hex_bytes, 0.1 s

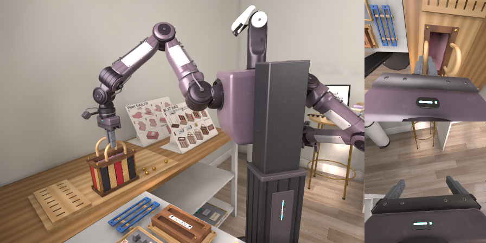R 710 547 1198, 48 73 49, 71 0 -70, 110. L -314 321 840, 0 100 -1, -72 1 69, 11. Base. Camera 542, -2 27 96, 100 6 0

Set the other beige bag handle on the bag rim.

800800800800800800000800800800800800800C3D800800800
